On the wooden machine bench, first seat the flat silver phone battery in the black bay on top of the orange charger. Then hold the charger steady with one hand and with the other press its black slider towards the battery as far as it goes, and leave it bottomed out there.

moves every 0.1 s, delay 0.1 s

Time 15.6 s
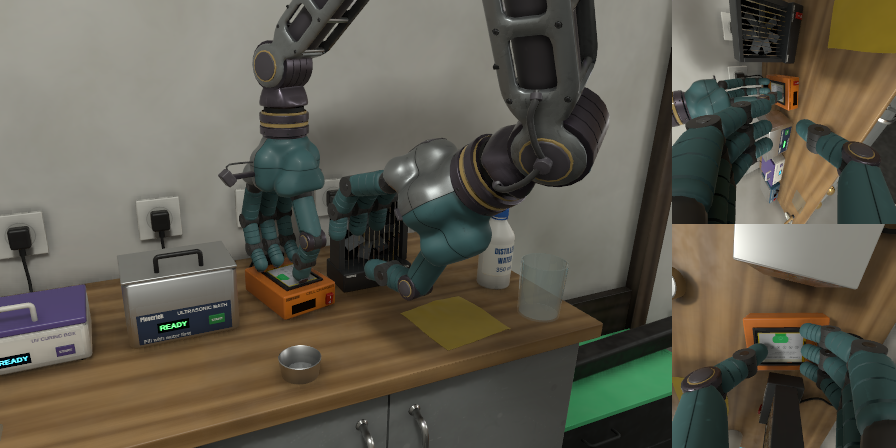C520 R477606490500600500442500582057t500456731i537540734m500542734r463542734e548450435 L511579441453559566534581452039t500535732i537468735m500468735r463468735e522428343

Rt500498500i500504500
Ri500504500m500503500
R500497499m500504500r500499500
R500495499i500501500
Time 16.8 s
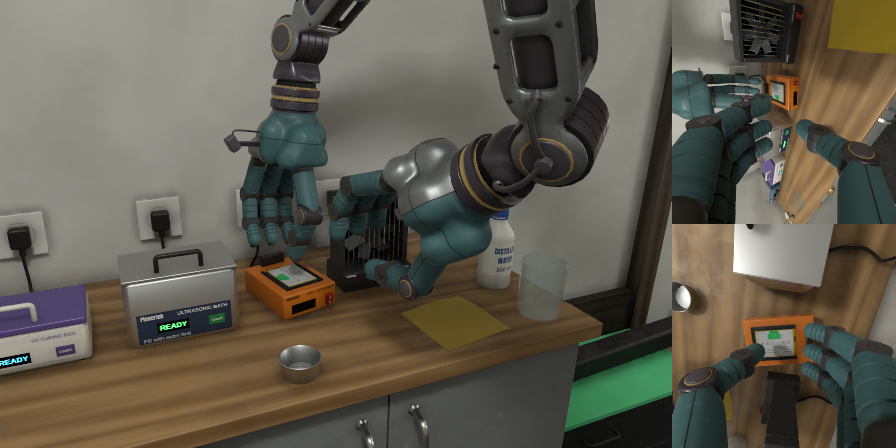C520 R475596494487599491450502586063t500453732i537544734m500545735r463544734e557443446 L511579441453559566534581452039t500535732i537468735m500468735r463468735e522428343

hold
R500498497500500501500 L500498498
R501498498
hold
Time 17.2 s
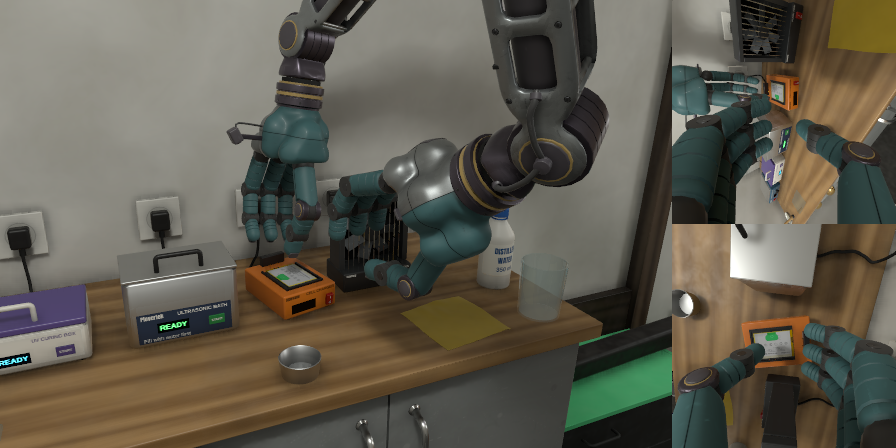C520 R474595494485598489451502587063t500453732i537544734m500544735r463544734e558443447 L511579441453559566534581452039t500535732i537468735m500468735r463468735e522428343

R500497499499501502500t500505500i500495500m500494500r500495500 L500501500t500495500i500506500m500506500r500506500
R499498499496503505500t500510500i500489500m500489500r500489500e505505511 L498505503t500489500i500512500m500512500r500512500
R498497501494504507500t500511500i500489500m500488500r500489500 L496508506t500489500i500513500m500513500r500513500
R496496502493506508500t500511500i500488500m500488500r500489500 L494511508t500489501i500511500m500511500r500511500
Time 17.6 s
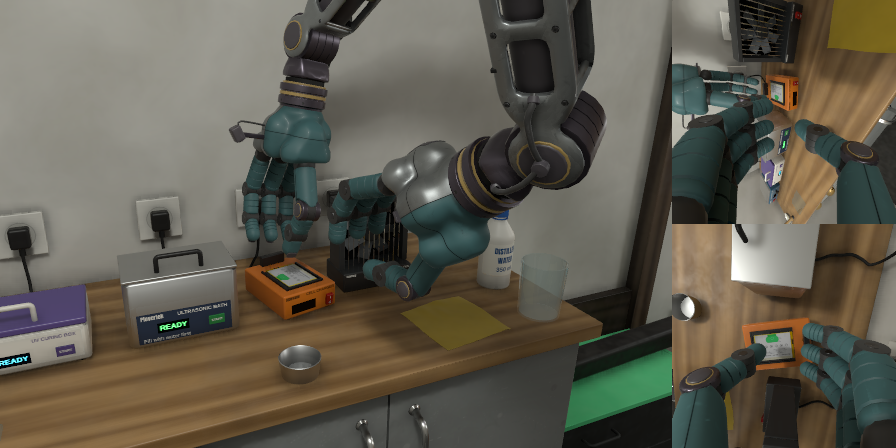C520 R474595494480597486453503588049t500459732i537537734m500537735r463537734e561443451 L510581442453559566534581452025t500529732i537475735m500475735r463475735e521431344

R494495502492507508500t500511500i500488500m500488500r500489500 L492514510t500496500
R493496502491507508500t500511500i500488500m500488500r500489500 L489517512t500495500
R491496504491507508500t500511500i500488500m500488500r500488500 L487519514t500497499i500502499m500502499r500502499
R490497505491507507500t500511500i500495500m500495500r500495500 L486519516t500492497i500504498m500504498r500504498
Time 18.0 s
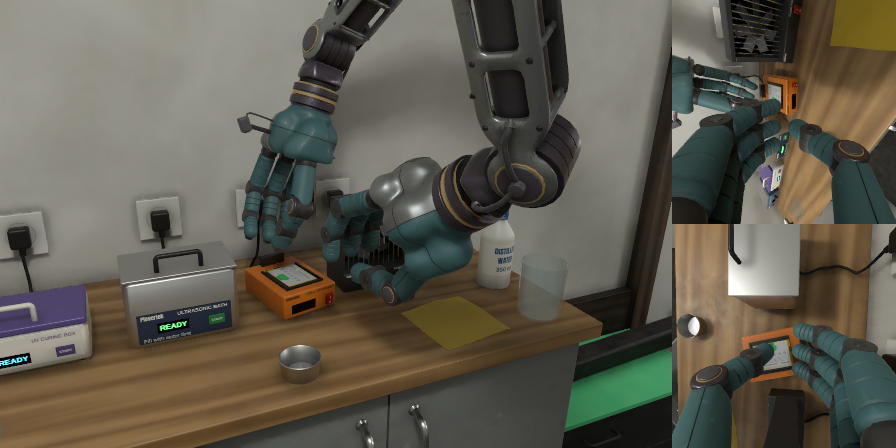C520 R470594495468592478461509592022t500472732i537523735m500522735r463523734e567445460 L505588448453559566534581452009t500521732i537483735m500483735r463483735e518439349

R491498506491506507500t500504500i500495500m500495500r500495500 L486519517t500499500i500501500m500501500r500501500
R491499506491505508500t500504500i500497500r500497500 L485519519t500496499i500502500m500502500r500502500
R491500508493504507500t500502499i500498499m500497499r500498499 L485518520t500494498i500504499m500504499r500504499
R491502508495503506500t500510496i500495498m500494498r500495498 L485517520t500501501i500499500m500499500r500499500
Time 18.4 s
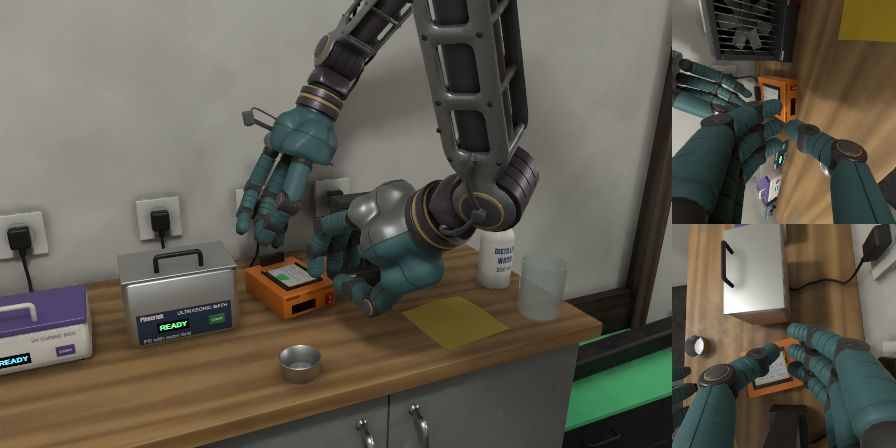C520 R466594498458586470467516593010t500479732i537517735m500517735r463518735e571450466 L500597455453559566534581452004t500518731i537485734m500485734r463485734e517446353

R492503507t500501500i500499500m500499500r500499500 L485516519
R494505506499500502500t500505498i500497499m500497499r500497499 L485515519
R494505505t500510496i500494498m500495498r500495498 L486513517e496522507
R496506505t500498501i500501500m500501500r500501500 L489510515
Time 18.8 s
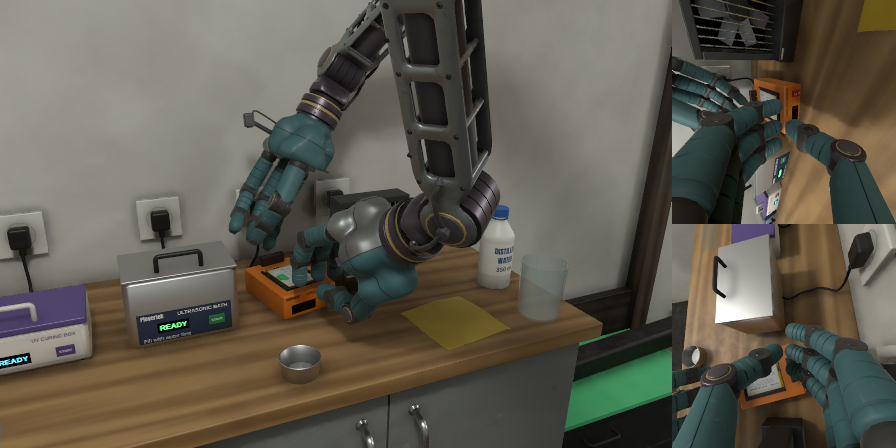C520 R461596502453582467468520593000t500484730i537514733m500513734r463514733e571460471 L492606466453559566534581452005t500518732i537485734m500485734r463485734e516457359

R497506503t500501500i500500501m500499500r500500501 L492506511
R499504502t500494503i500504502m500503501r500505503 L495503507
R500503500m500503501 L497501503
Ri500502501 L499499500
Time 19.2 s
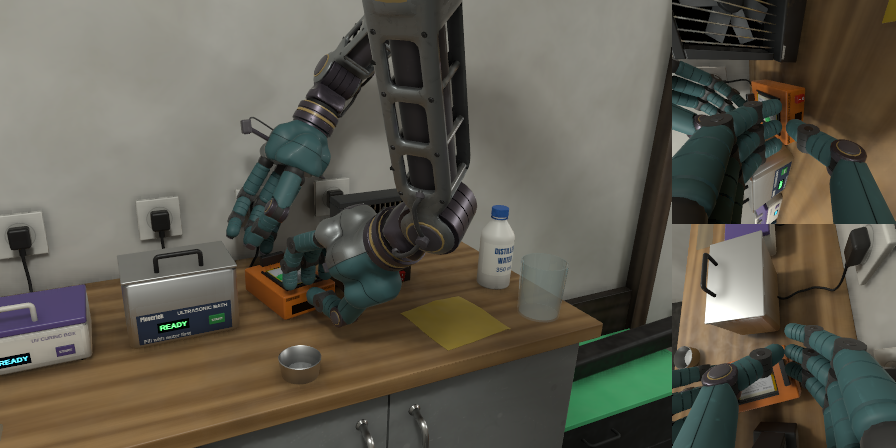C520 R460599504453582467468520593000t500485730i537514734m500513734r463514734e570463471 L489609471453559566534581452005t500518732i537485734m500485734r463485734e516460361

L500498499
hold
hold
hold
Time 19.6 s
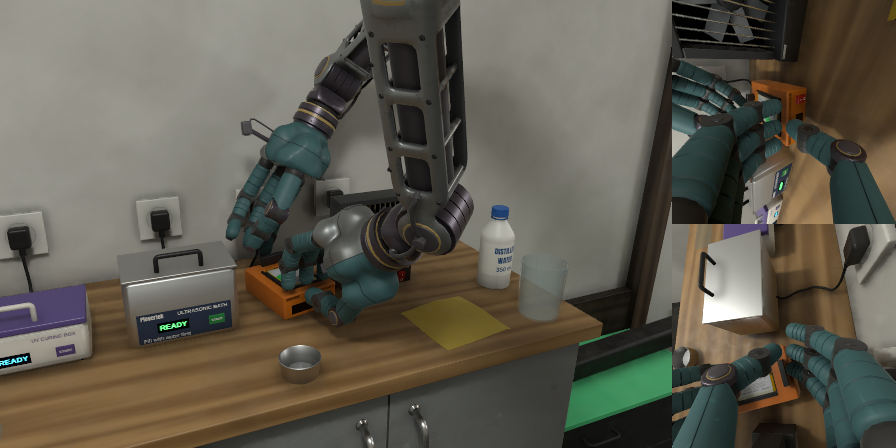C520 R460600504453582467468519593005t500482731i537515735m500516734r463516734e571464471 L488610471453559566534581452005t500518732i537485734m500485734r463485734e516461361

hold
L501497499
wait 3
L501500499
L501502499
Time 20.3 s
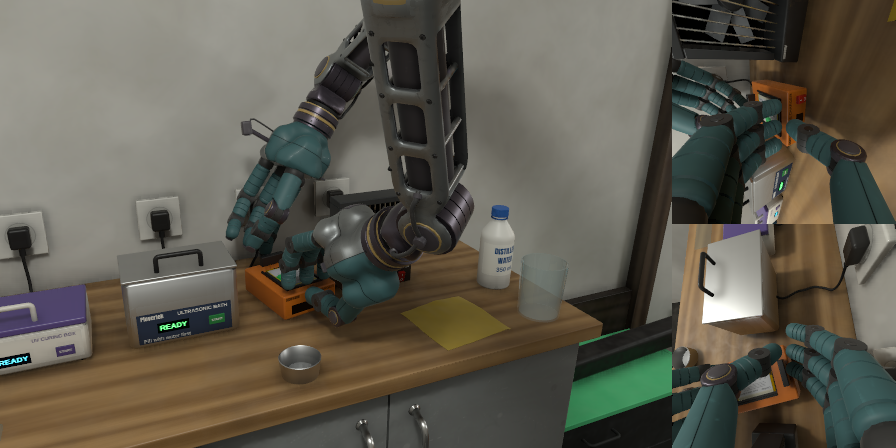C520 R460599504453582467468519593005t500482731i537515735m500516734r463516734e570464471 L488609471453559566534581452005t500518732i537485734m500485734r463485734e516461361

L501503499
L500503498
L500503498
L500502499
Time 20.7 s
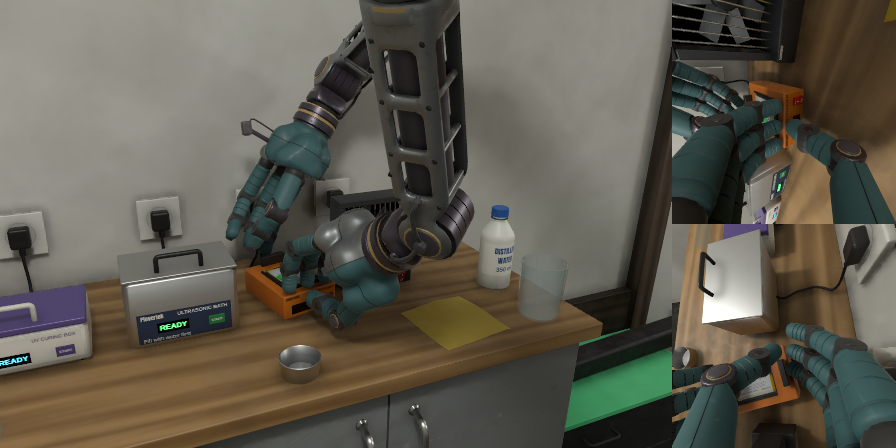C520 R460600504453582467468519593005t500482731i537515735m500516734r463516734e570464471 L488612471453559566534581452005t500518732i537485734m500485734r463485734e516463361

L500503499
L500503499
L500503499
hold
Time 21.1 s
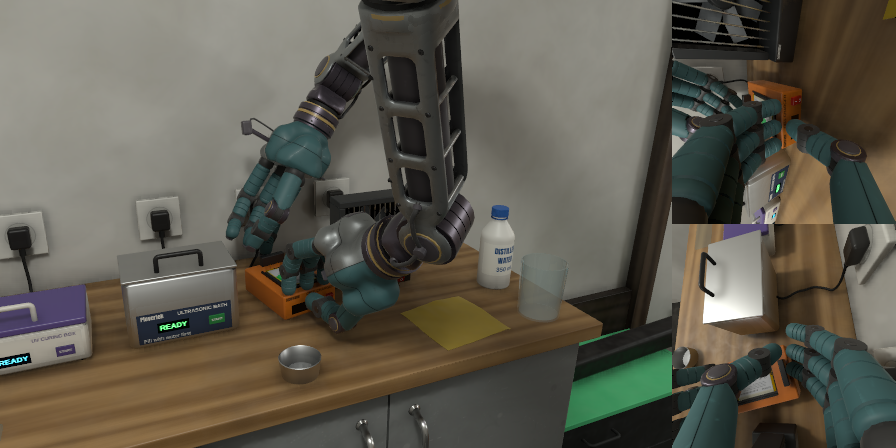C520 R460599504453582467468519593005t500482731i537515735m500516734r463516734e570464471 L488612471453558566534581452006t500518732i537484734m500484734r463484734e515464361

hold
R502498497 L500503499i500501501r500500501
R504499493 Lm500501501
R506499490 L500504499
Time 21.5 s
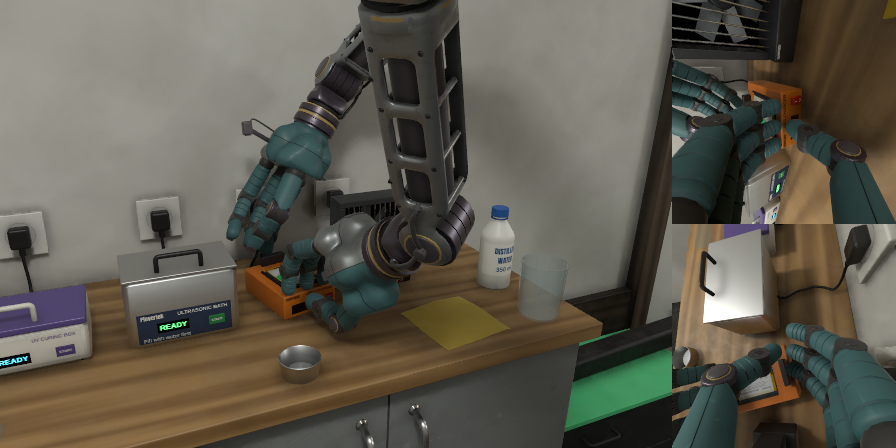C520 R461600503453582467468519593005t500482731i537516735m500516734r463516735e571463471 L488612471453558567534581452006t500518732i537483735m500483735r463484735e515464361

R507500489 Li500501500
R508500488 L500503500m500501500r500501500
R506500491
R505499492r500499500
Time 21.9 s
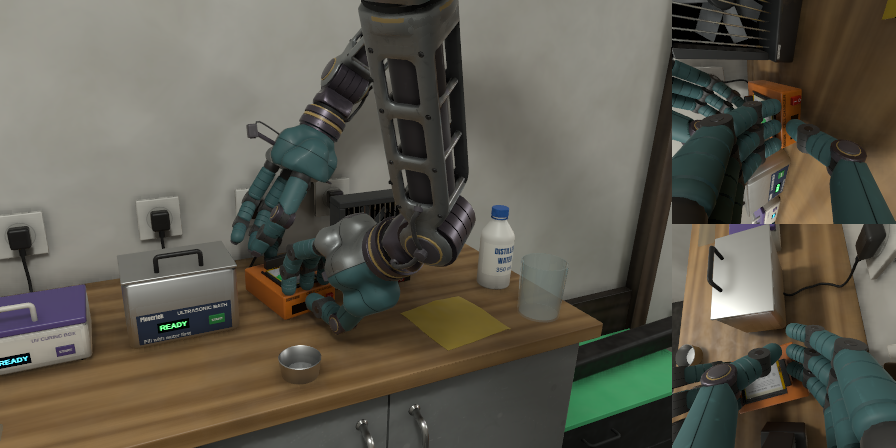C520 R463600499453582468468519593005t500482731i537515735m500516734r463517735e572459471 L488612471453558567534581453006t500518732i537483735m500484735r463484735e515464361

R505499492 Li500502499
R504498493r500498499
L500504499
R502499496r500494498 Lm500501500
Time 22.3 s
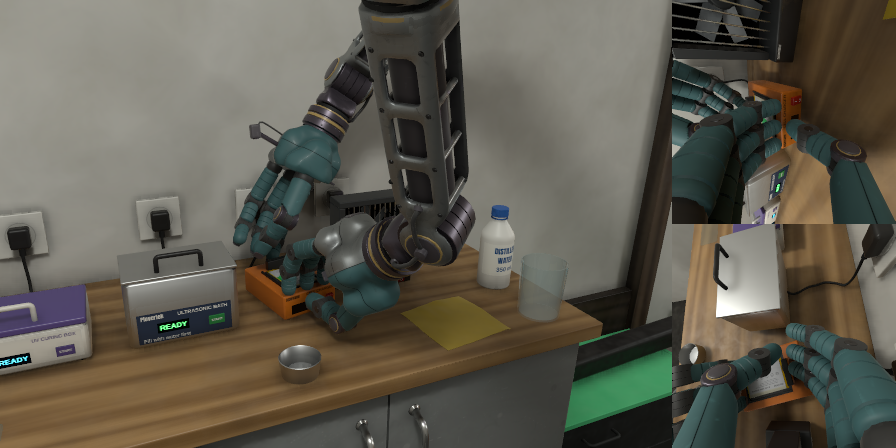C520 R465600497453582468468518593006t500482731i537516735m500516734r463521736e573456471 L488612471453558566533581453006t500518732i537484735m500484735r463484735e515464361

Rr500492497
Rr500491497 L500503499r500501500
R502499497r500490497 Lm500502499
Rr500490497
Rr500489496 Li500502500
Rr500488496
Rr500487496
Rr500486495
R501499498t500494500i500507500m500506500r500493495 L500501499t500506500i500496500m500495500r500495500
R499498501t500488500i500512500m500512500r500500495 L501498498t500512500i500489500m500488500r500487500
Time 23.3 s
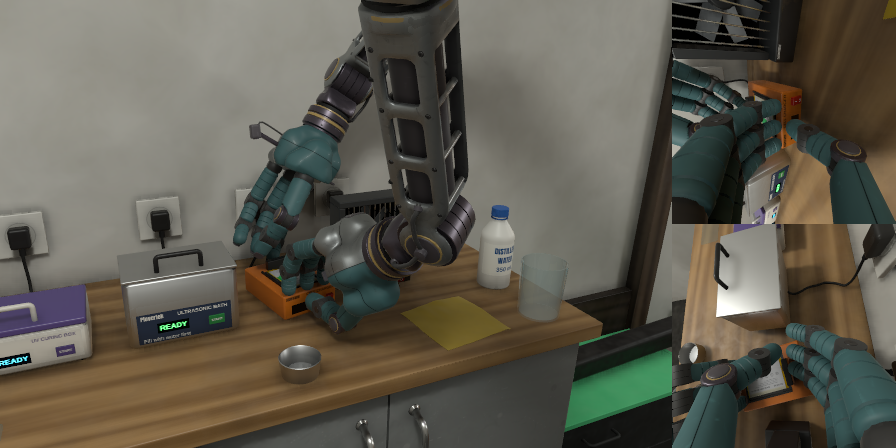C520 R465600497453582468468518593006t500481731i537516735m500516734r463519736e573456471 L488612471453558566534581453006t500518732i537484735m500484734r463484735e515464361

R498493503t500484500i500516500m500516500r500509496 L503492495t500516500i500482499m500481499r500481499
R500484503t500482500i500518500m500518500r500515498 L507486490498500499500t500518500i500478499m500477499r500477499
R502476502r500518502 L512481483i500483500m500484500r500484500
R506470502i500507500r500513503 L517477477498500498500t500508500i500493501m500494501r500494501
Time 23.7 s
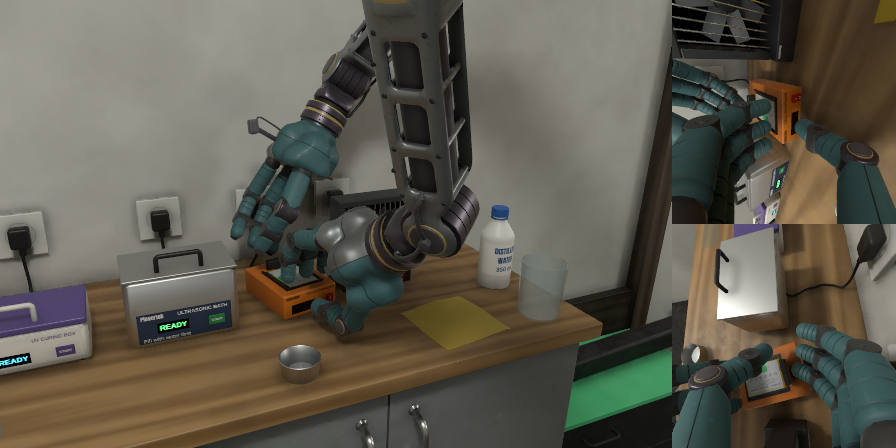C520 R464595499453582467468519593046t500462732i537537735m500536734r463532732e574454471 L491608467454560565535580451049t500538732i537461734m500460733r463460734e516457359

R509466504r500507503 L520474471497500498500i500500501m500501501r500501501
R513462507 L523471467497500498500
R516462510499500501500 L525470465497500499500
R519463512498500501500 L525471465497500499500
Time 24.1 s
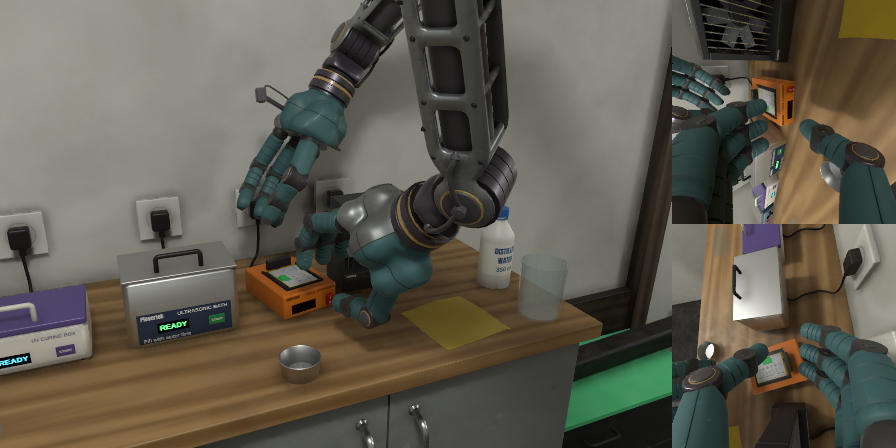C520 R469580502452581468469519593051t500459732i537539735m500539734r463539734e580443470 L501596453456563563536577448052t500541732i537461735m500461734r463461734e519442352

R522465514498500502500 L525471465497500498500e508467481
R523467516498499503500 L525471464497499498500
R523470515497499503500 L524473465497500498500
R521474513496500504500 L522477469497500498500
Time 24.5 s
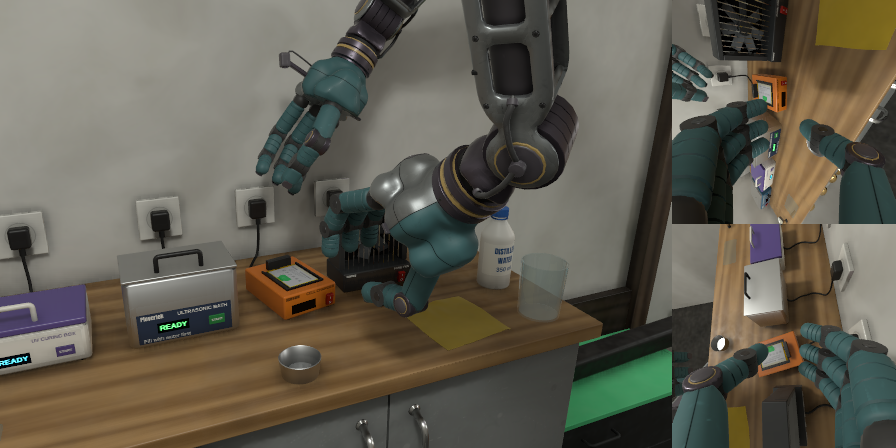C520 R479566509449579465468520593051t500459732i537539735m500539734r463539734e590435473 L511585438457567561538574445052t500541732i537461735m500461734r463461734e523426343

R517480510496500504500 L517481476497500498500
R512486507496499505500 L512486483497500498500
R507492504497499504500 L507491490
L503496495
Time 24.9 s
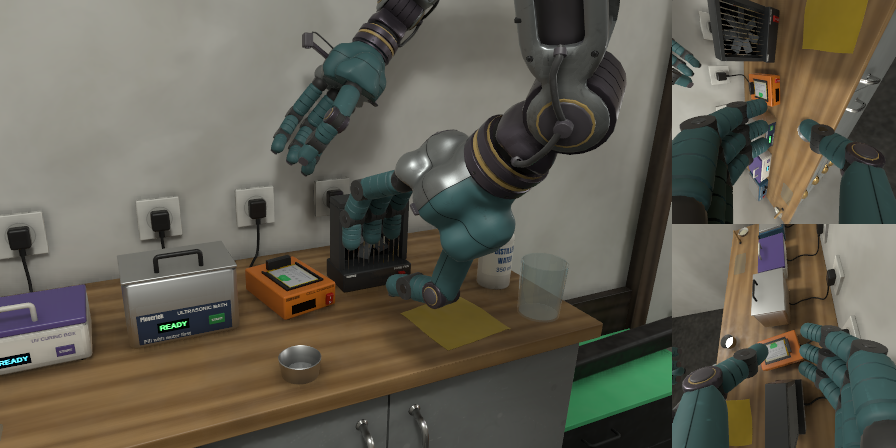C520 R484560513445574462466522592051t500459732i537539735m500539734r463539734e596434475 L517579431459570559540572443052t500541732i537461735m500461734r463461734e527419339

hold
hold
hold
hold
L501498499
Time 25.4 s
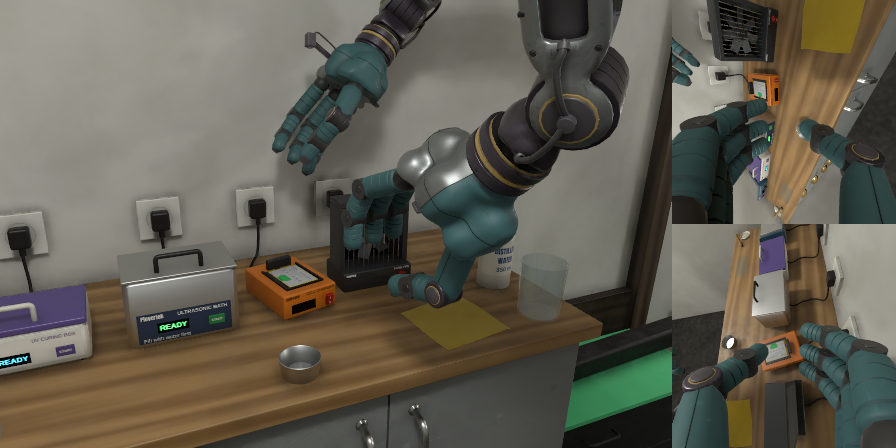C520 R484560513444573461466523591051t500459732i537539735m500539734r463539734e597435476 L517579430459570559540571443052t500541732i537461735m500461734r463461734e528417338

R501497499
hold
hold
R501498498
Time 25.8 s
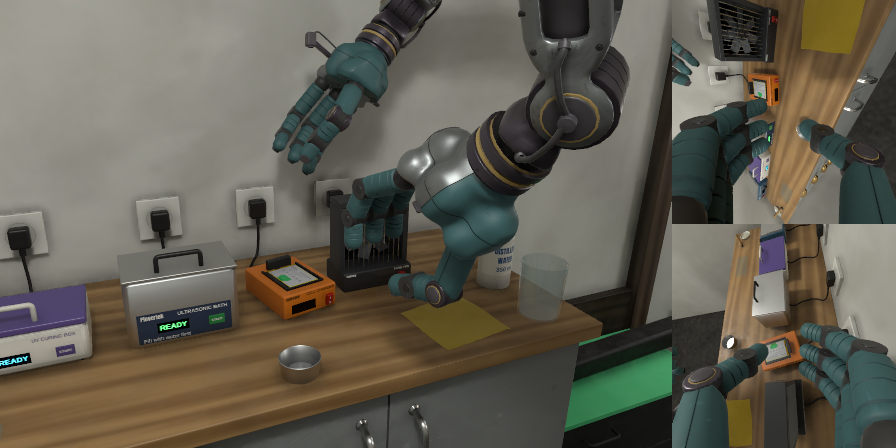C520 R484560513444573461466523591051t500459732i537539735m500539734r463539734e597435476 L517579430459570558540571443052t500541732i537461735m500461734r463461734e528417338

hold
hold
hold
hold
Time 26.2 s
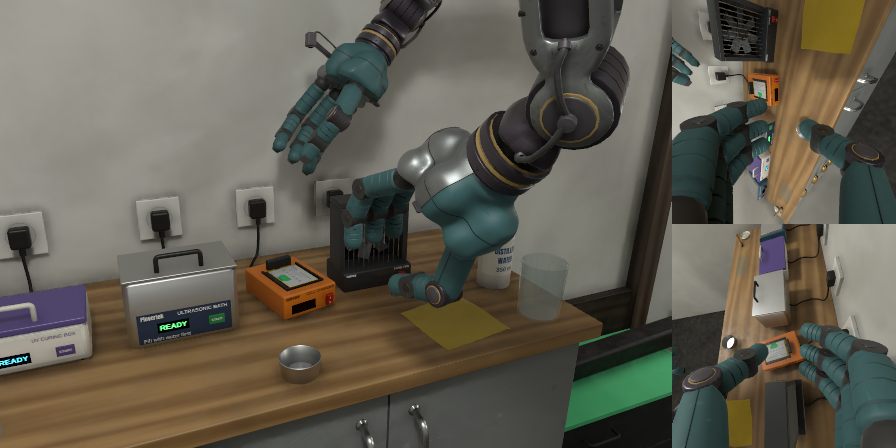C520 R484560513444573461466523591051t500459732i537539735m500539734r463539734e597435476 L517579430459570558540571443052t500541732i537461735m500461734r463461734e528417338

hold
hold
hold
hold
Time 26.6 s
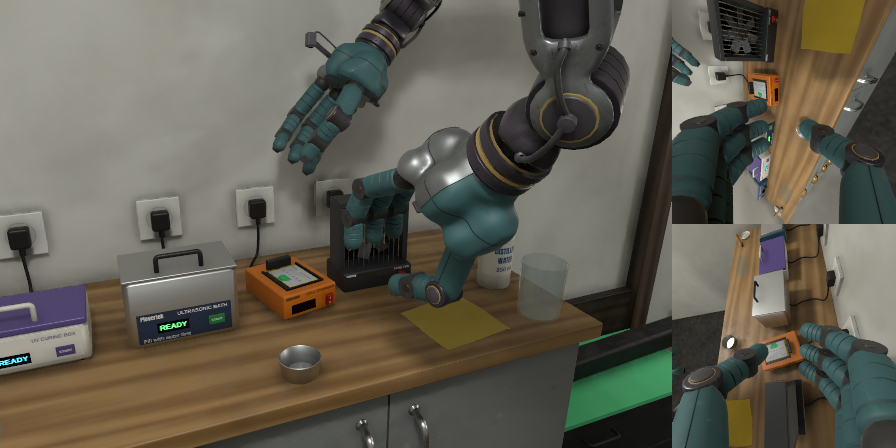C520 R484560513444573461466523591051t500459732i537539735m500539734r463539734e597435476 L517579430459570558540571443052t500541732i537461735m500461734r463461734e528417338

done
